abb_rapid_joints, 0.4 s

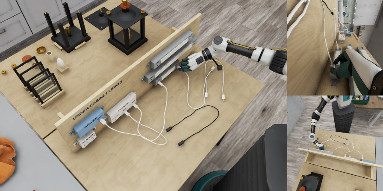R joints 7 55 67 119 -48 -133, 498 -529 57, 76 -16 -63, 35 92 17, 0, tips 17 37 124, 17 58 126, 7 45 63, -10 43 56, -22 42 50. Torso joints 428. Base. Camera 496 376 1058, 13 -55 -82, -97 -23 0
MoveAbsJ [7.1,54.6,66.7,118.5,-47.5,-132.6], vmax, fine, tool0;
g_MoveTo 0.0;
Set_thumb [16.8,36.8,124.1];
Set_index [17.0,58.4,126.1];
Set_middle [6.6,44.8,62.6];
Set_ring [-10.1,42.8,55.7];
Set_little [-21.9,41.7,50.4];
Set_torso [427.8];
Set_base [0.0,0.0,0.0];

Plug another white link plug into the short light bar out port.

MoveAbsJ [11.1,53.1,63.1,115.9,-50.0,-132.8], vmax, fine, tool0;
Set_thumb [19.8,70.8,106.1];
Set_index [23.0,22.4,106.1];
Set_ring [-10.3,43.0,55.5];
Set_little [-21.5,41.7,50.3];
Set_base [0.1,0.0,0.0];
